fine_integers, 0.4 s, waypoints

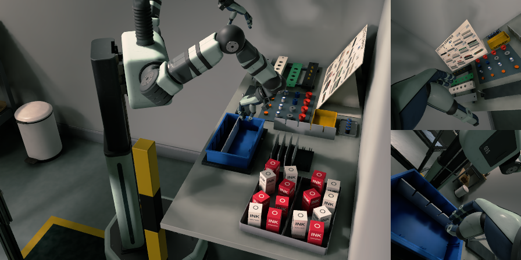R 406 -155 129, -5 2 -100, -77 63 5, 10, tips 13 28 104, 18 51 105, 4 51 105, -11 51 102. L 470 227 344, 0 0 -100, -100 0 0, 81, tips 13 10 103, 18 -89 104, 3 -89 105, -11 -90 102. Base. Camera 6 -1495 1076, 12 80 -58, 98 -17 -3
40610,-15482,12942,13301,-28091,-657,984,1268,2819,10437,1761,5063,10548,361,5063,10497,-1090,5131,10211,46983,22674,34405,22201,-22212,-37,8060,1262,1030,10331,1774,-8899,10427,338,-8948,10526,-1055,-9014,10208,0,0,0

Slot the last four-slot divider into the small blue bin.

49710,-14566,13052,6569,-30518,-953,993,1270,2804,10438,1761,5105,10557,363,5070,10494,-1088,5151,10208,46877,22711,34443,22204,-22211,-32,8060,1259,1028,10332,1776,-8899,10427,338,-8948,10526,-1057,-9014,10209,-11,2,1
